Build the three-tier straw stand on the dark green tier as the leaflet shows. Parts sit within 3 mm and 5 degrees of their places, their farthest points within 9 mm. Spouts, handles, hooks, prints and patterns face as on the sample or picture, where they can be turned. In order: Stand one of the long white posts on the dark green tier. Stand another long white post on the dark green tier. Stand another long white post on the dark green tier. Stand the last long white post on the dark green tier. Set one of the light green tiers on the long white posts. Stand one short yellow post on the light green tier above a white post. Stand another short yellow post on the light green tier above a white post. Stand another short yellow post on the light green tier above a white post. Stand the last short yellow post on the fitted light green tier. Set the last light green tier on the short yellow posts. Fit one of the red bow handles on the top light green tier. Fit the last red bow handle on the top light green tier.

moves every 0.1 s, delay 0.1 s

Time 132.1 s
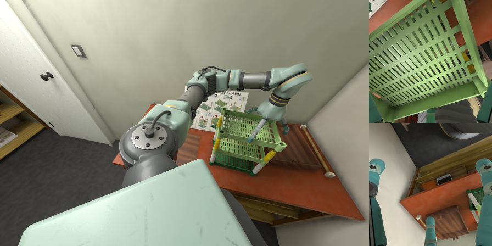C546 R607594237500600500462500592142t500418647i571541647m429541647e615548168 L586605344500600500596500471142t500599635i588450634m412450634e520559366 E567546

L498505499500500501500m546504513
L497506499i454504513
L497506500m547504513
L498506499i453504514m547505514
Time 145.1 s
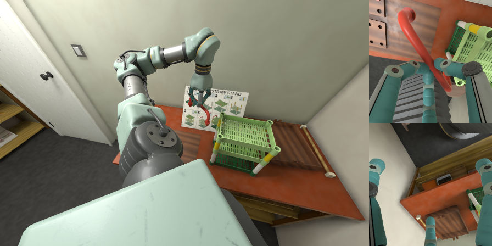C546 R608594237500600500462500592142t500418647i571541647m429541647e616548168 L523585366499600502590500543006t500515644i505492642m494492643e457551370 E567546

Re499501501 L568477472499516499500e588509516
Re500501500 L568476472500517500500e583490509
L569475473500517500500
L569475474501517500500e573470497
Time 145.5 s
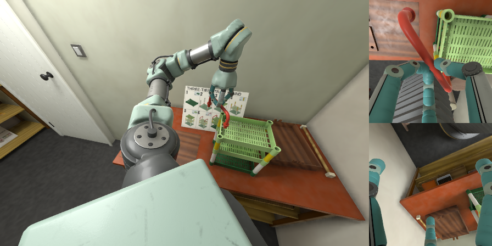C546 R608594237500600500462500592142t500418647i571541647m429541647e615549168 L544579359500600500596500527006t500515644i505492642m494492643e483552373 E567546

L569476474501517500500e571465492
L568477474501517500500e567462487
L568476475500517499500e565459482
L568477475500517499500e563462478
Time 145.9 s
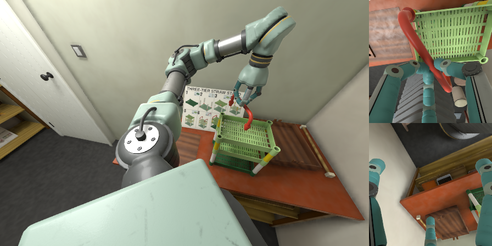C546 R608594237500600500462500592142t500418647i571541647m429541647e615549168 L565573351499600500600501509006t500515644i505492642m494492643e503541371 E567546

L569480474500517499500
L570484474500517499500
L569496474501517499500
L565510476501517499500
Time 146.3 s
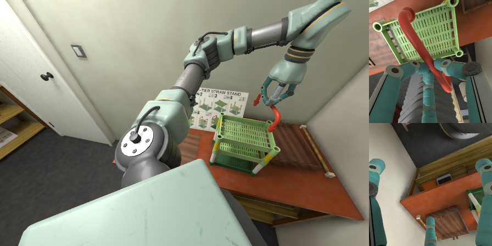C546 R607594237500600500462500592142t500418647i571541647m429541647e615549168 L589568343500600500599500489006t500515644i505492642m494492643e522532363 E567546

L550527481501517499500
L533540487500516499500
L516542493500512499500
L506536497
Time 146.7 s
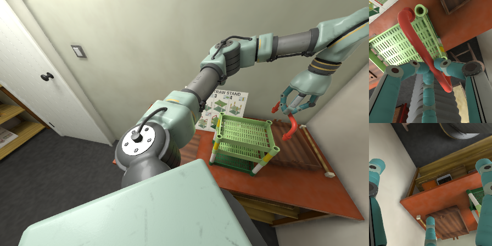C546 R607594237500600500462500592142t500418647i571541647m429541647e615549169 L600579339500600501596500473006t500515644i505492642m494492643e533537357 E567546

L501523499
L499512500
L499504499
hold
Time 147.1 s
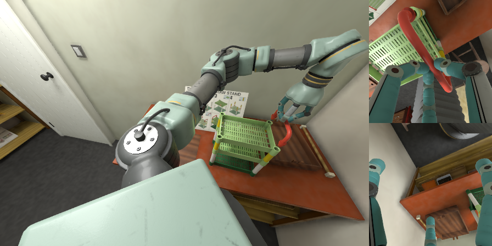C546 R607594237500600500462500592142t500418647i571541647m429541647e615549168 L600584339501600501596500472006t500515644i505492642m494492643e533541358 E567546

hold
hold
L498504499
L498510500
L498513500500500499500
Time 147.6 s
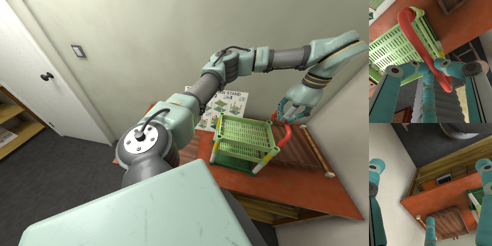C546 R607594237500600500462500592142t500418647i571541647m429541647e615549168 L600585339501600501596500472006t500515644i505492642m494492643e533542358 E567546

L499512500
L499510499
L499509499
L499510499
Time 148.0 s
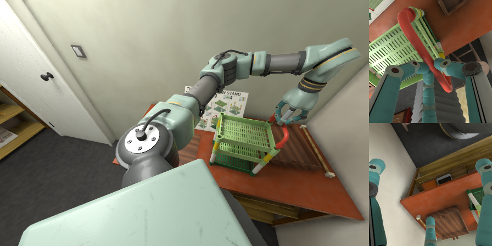C546 R607594237500600500462500592142t500418647i571541647m429541647e615549168 L600589339501600501596499472006t500515644i505492642m494492643e533545359 E567546

L499510499
L499511499
L498512499
L498514499
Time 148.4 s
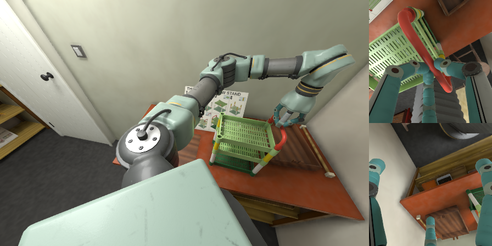C546 R607594237500600500462500592142t500418647i571541647m429541647e615549168 L600593340502600501596499472006t500515644i505492642m494492643e533547359 E567546

L498514499e503514499
L499513500
L499515500
L499515500
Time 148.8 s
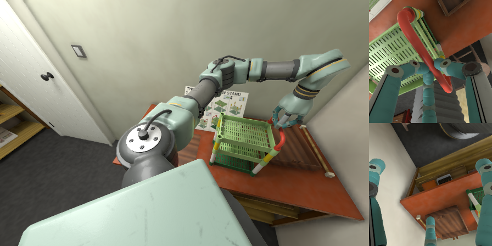C546 R608594237500600500462500592142t500418647i571541647m429541647e616549169 L601594340503600501596497472006t500515644i504492641m494492642e533549360 E567546

hold
hold
hold
L498508500t500475485i478517480m524518478
L498503499t500490494i493508494m509509493
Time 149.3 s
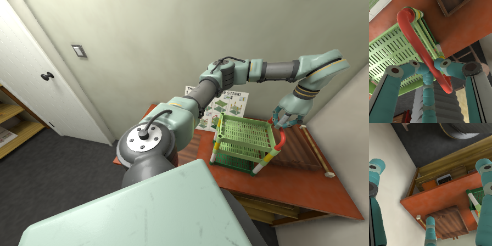C545 R608594237500600500462500592142t500418647i571541647m429541647e616549169 L601594340503600501596497472006t500515644i504492641m494492642e533549360 E567546

L498500499t500509501i514496504m488497503
L499497499t500516502i522491505m480492504
L499489499500500501500t500517503i524490506m477491505
L498477498t500511501i518493503m481493503
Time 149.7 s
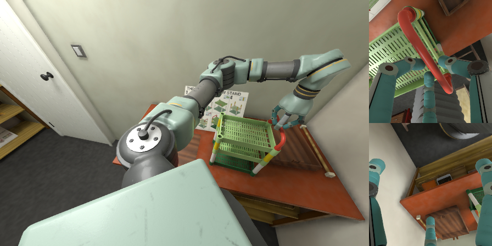C546 R608594237500600500462500592142t500418647i571541647m429541647e615548168 L600594339501600500596499472038t500529646i522486646m478486646e533548359 E567546

L496462499t500503501i506498501m494498501
L491453501t500499500i500501500m500501500
L474461509500496500500m503501500
L455477518500493500500
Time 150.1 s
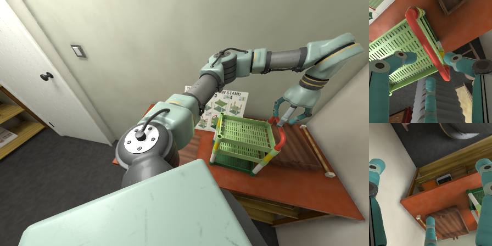C546 R607594237500600500462500592142t500418647i571541647m429541647e615548169 L598582340501600501596499472048t500532647i528484647m472484647e531540359 E567546

L439496525500488500500
L431509529500484500500
L428518530500481500500
L428522529500480501500
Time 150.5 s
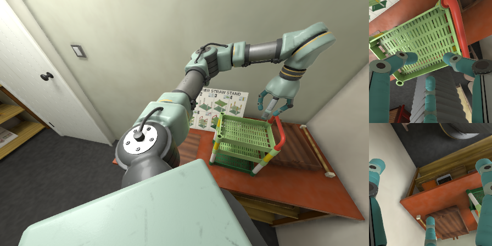C546 R607594237500600500462500592142t500418647i571541647m429541647e615548168 L579583348502600501599499487046t500531647i527484647m473484647e513542368 E567546

L429523528500480501500
L430524528499479501500
L430524528499479500500
L430524528500479500500
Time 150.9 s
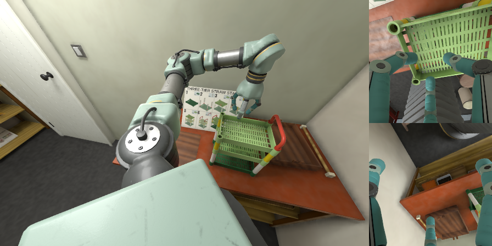C546 R608594237500600500462500592142t500418647i571541647m429541647e615548168 L558590358501600500600499508046t500531647i527484647m473484647e491548373 E567546

L429524528500480501500
L429524528500480501500
L429524528500480501500
L430524527500479500500
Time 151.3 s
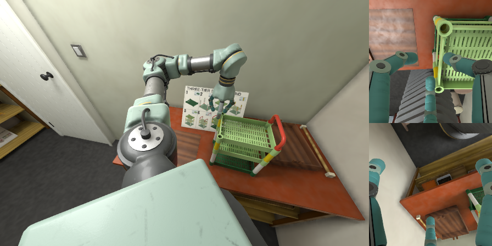C546 R608594237500600500462500592142t500418647i571541647m429541647e616548168 L534599368501600500595499532046t500531647i527484647m473484647e467552372 E567546

L430523527500479500500
L430523528500479500500
L430523528500480500500
L430524528500480500500
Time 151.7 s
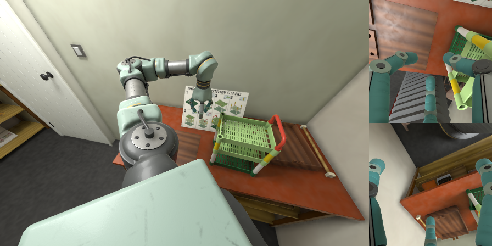C546 R608594237500600500462500592142t500418647i571541647m429541647e616548168 L514607377501600500586499552046t500531647i527484647m473484647e446550365 E567546

L429524528500480501500
L430524528500479501500
L430524528500479500500
L430524528500479500500
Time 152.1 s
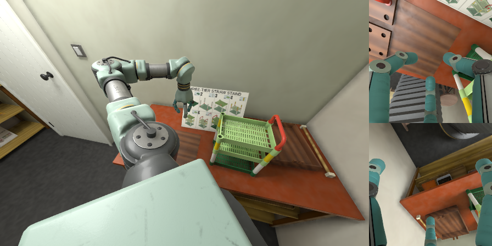C546 R608594237500600500462500592142t500418647i571541647m429541647e616549168 L495614385500600500574500567046t500531647i527484647m473484647e431548356 E567546

L429524528501480500500
L429524528501480500500e473503477
L429524528501480500500e478505480
L430524528500480500500e483510485
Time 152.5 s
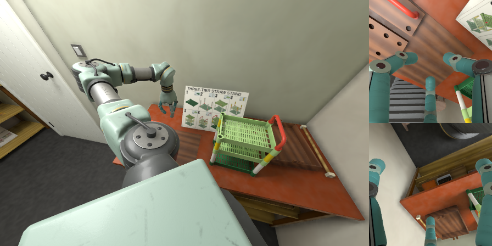C546 R608593237500600500462500592142t500418647i571541647m429541647e616548168 L471622395501600500556500583046t500531647i527484647m473484647e421547348 E567546

L431526528500479501500
L432527528500479501500
L437530525500479501500
L444531521501481500500
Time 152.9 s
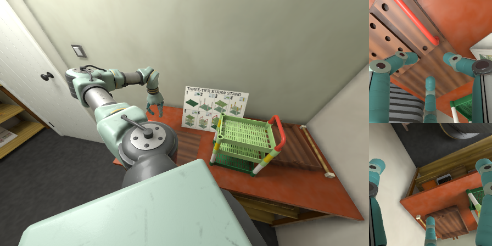C546 R608594237500600500462500592142t500418647i571541647m429541647e616549168 L454631403500600499539501592046t500531647i527484647m473484647e418551345 E567546

L460529515501485500500
L475526509
L488518504
L495510501
